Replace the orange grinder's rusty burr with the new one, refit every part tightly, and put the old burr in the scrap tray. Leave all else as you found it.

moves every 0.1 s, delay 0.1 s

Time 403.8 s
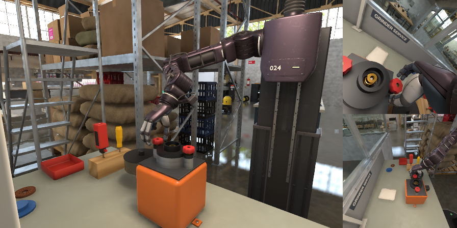C510 R492549389500600501416500446047t512509604i520568606m505569606r492535553l482533547e507487468

R501499500l501500501
R501491500t500501500l501500503
R501480500t500497500i500503500m500504500
R502473501498501500500t500490500i500511500m500511500
R503471502495503500500t500490500
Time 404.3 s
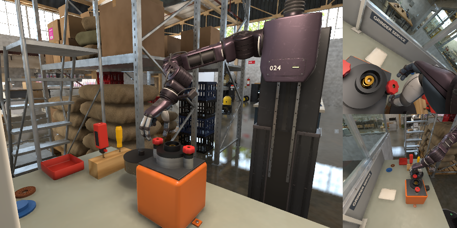C510 R492543390500600500416500446048t512509604i520570606m505570606r492534555l482533550e507485469

R505475506490508499500
R506479509484512499500
R507483511482513499500
R507485510482512499500
R505490506488508499500
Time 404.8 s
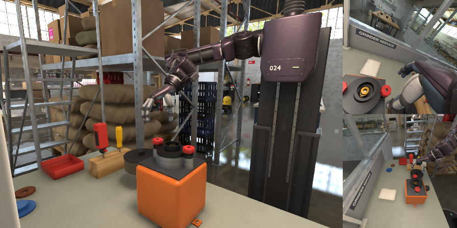C510 R494531393499597476408490463066t512500604i520579606m505579605r492534555l482533550e508480478

hold
hold
hold
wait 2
R502500499
R503499495499500500500
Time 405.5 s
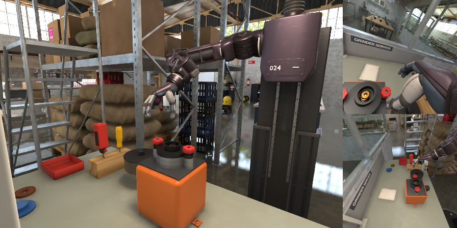C510 R495530394498595469406488469066t512500604i520579606m505579605r492534555l482533550e509479481

R505499488496499500500
R507498480492497500500
R511497472489495499500
R514495465485495497500e501521488
R517493460482495496500e503528487
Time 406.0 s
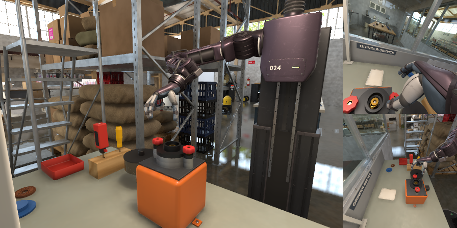C510 R498529386500591460407486466066t512500604i520579606m505579605r492534555l482533550e509482478

R519493459479495494500e507534487
R519491461477496493500e511538488
R517491466475498491500e517543491
R512491474474501490500e524546495
R505494484474505490500e531548499
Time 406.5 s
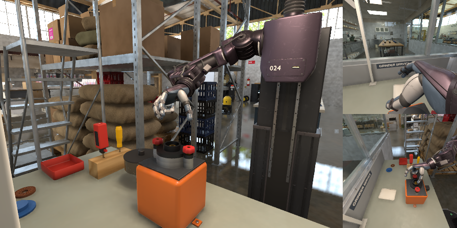C510 R507524364514568428408483465066t512500604i520579606m505579605r492534555l482533550e513501471

R496499496475509489500e539549504
R487507510477512489500e547547510
R479516525480515490500e553542516
R475526540484517492500e558536520
R474535555489519493500
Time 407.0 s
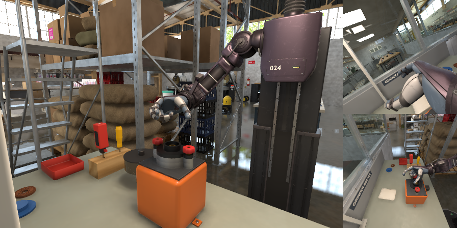C510 R503524364509529405401491488066t512500604i520579606m505579605r492534555l482533550e534525474

R477541567494520494500
R483544575498521496500
R489545579502520497500e561506522
R496543581504518497500e554499522
R502537578506515497500
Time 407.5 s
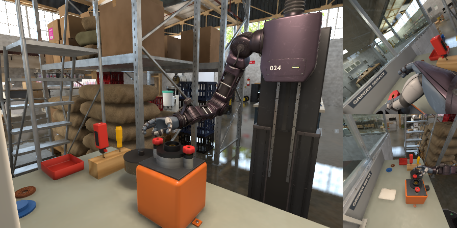C510 R491546401477521405403501523066t512500604i520579606m505579605r492534555l482533550e567534487

R507530571507513498500
R509523560507510498500
R508517546506508499500
R506511531504505499500
R504505515502503499500
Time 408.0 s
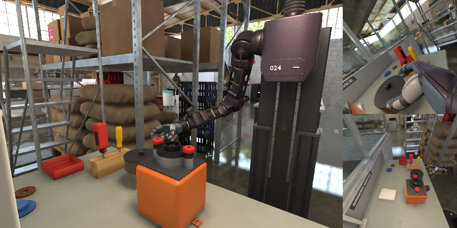C510 R493561437459532415410500544066t512500604i520579606m505579605r492534555l482533550e588531495

R501501503
hold
hold
hold
hold
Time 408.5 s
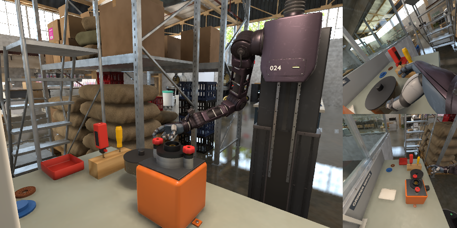C510 R494562442457534416411500546066t512500604i520579606m505579605r492534555l482533550e591530496

hold
R500500498
R499500497
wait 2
R501500499
R500501499
R497512499
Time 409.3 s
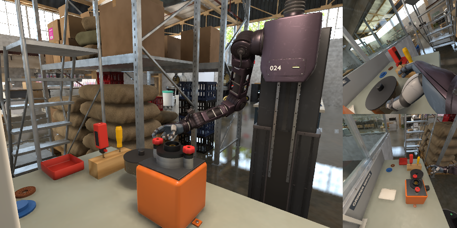C510 R494563441457534416411500546066t512500604i520579606m505579605r492534555l482533550e590530495

R493526498501500500500
R489540498
R487548498e489523455
R489546497e487520454
R492537496501500500500e485513465
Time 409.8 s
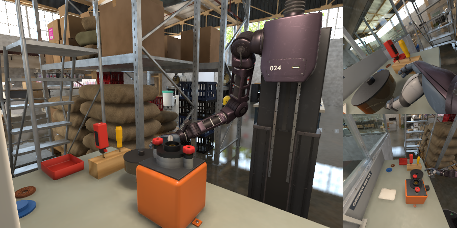C510 R489578441457534416411500546066t512500604i520579606m505579605r492534555l482533550e587538482

R495521498
R499508500
R501501500
hold
hold
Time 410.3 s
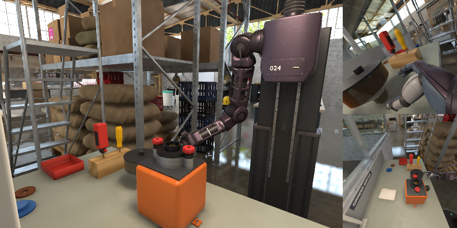C510 R487588440457534417411499546066t512500604i520579606m505579605r492534555l482533550e583541472

R495503490
R490507480
R488510474
R487511472
R487511472
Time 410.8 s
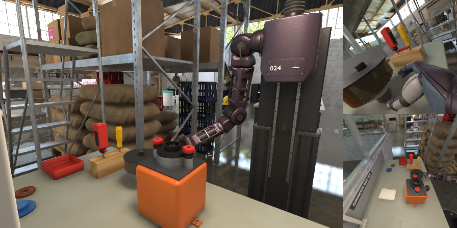C510 R483591434457534417411499546066t512500604i520579606m505579605r492534555l482533550e579543466

R488510474
R490509478
R492507483
R493505486
R494504488
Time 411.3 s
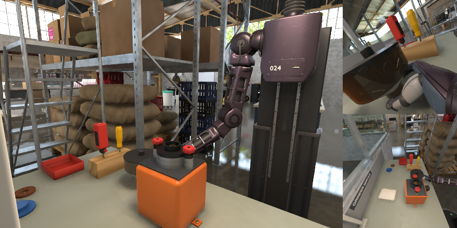C510 R477596421457534417411499546066t512500604i520579606m505579605r492534555l482533550e569543454

R497502492
R500502496
Rl499499500
Rt500507500i500496500m500494500
Rt500513500i500490500m500488500
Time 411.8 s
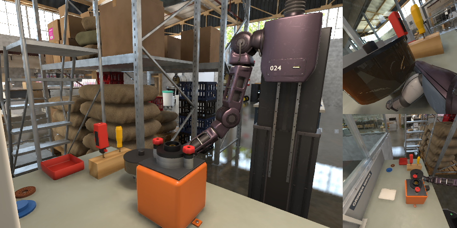C510 R475597418457535417411499546066t512500604i520579606m505579605r492534555l483533550e566542451

Rt500512500i500490500m500488500
R501500499499500500500t500511500i500503500m500488500
Rt501505500i500502500m500498499
Rt501516498i499494500m500494498r500500498l500501498
Rt502528494i499486499m499488496l501500498
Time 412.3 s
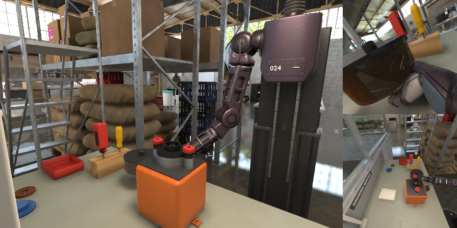C510 R475597418457535417411499546050t512509605i520574606m505569606r492534555l482532550e566542451

Rt502529493i499487499m499485496r500500498l501501498
Rt503530492i500486498m500482495r500500498l500500498
Rt503530492m500481495r500500498l500500498
Rr500500498l500500498
Rr499500498l500500498
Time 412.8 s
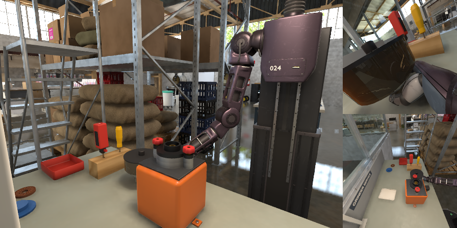C510 R475597418457535417411499546045t512512605i520569605m506569605r492534552l483533547e566542451

hold
R501498500r500500498l500500498
R501486500
R500470500
R500455500r500501499l500501499
R500447500
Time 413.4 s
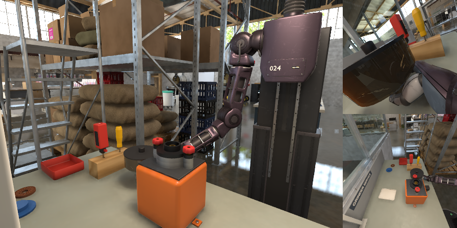C510 R475592418457535417411500546045t512512605i520569605m506569605r492534549l483533544e570543455

R500444500
R501444499e487484553
R501445498t504531492r499501499l499501500e481481547
R501445498e478479540
R501445498e477478533
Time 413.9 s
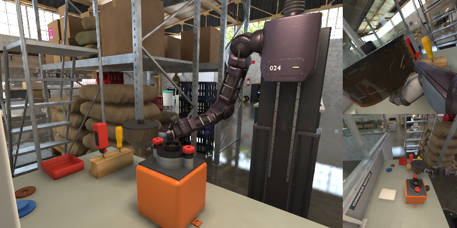C510 R475563418457535417411500546045t512512605i520569605m506569605r492535548l482534543e568537482

R503446496e478479527
R510452487500497501500
R518462476500495500500
R525476466500493500500
R529490460500491501500e495506487
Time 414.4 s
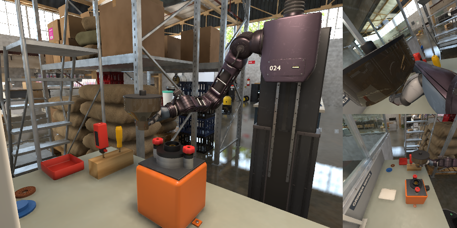C510 R479538413460535415410500543045t512512605i520569605m506569605r491535547l481535543e558528494

R531497457499491501500e498509483
R532499457499491500500e499511480
R532499458500491500500t505531491r500501499e500511478
R531500460500491500500e501510478
R524505469500493500500e503508482
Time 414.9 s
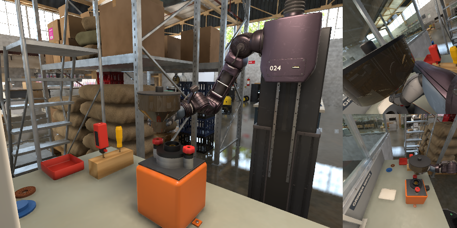C510 R496535391473535410404500528045t512512605i520569605m506569605r491536547l481535543e557533484

R516510479500495500500e505506488
R508508490e503503495
hold
hold
hold
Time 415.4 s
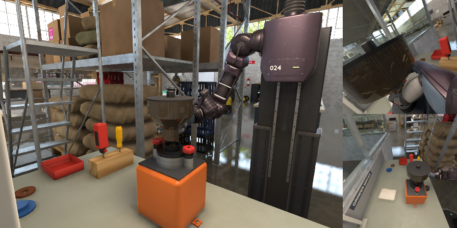C510 R504538381480535408402500521045t513512604i520569605m506569605r491536547l481535543e559536478

hold
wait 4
R501499501
Rt502531492m499482496
hold
hold
